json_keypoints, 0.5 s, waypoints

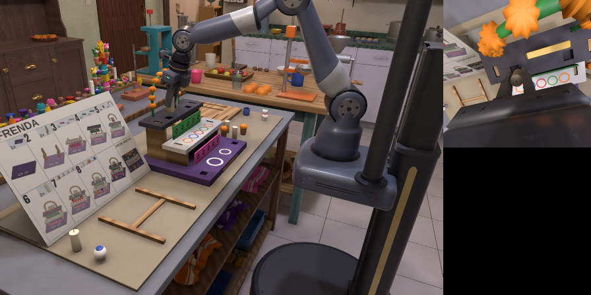R 612 159 230, 27 0 -96, 0 -100 0, 21. Base. Camera 14 1088 595, 36 -83 -44, -91 -41 4
{"arm": {"points": [580.3, 159.4, 345.7, 612.3, 179.6, 230.0, 612.2, 138.3, 230.1]}, "base": [0.0, 0.0, 0.000]}

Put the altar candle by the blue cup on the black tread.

{"arm": {"points": [585.7, 169.1, 335.5, 618.0, 186.8, 219.9, 617.9, 151.4, 219.9]}}
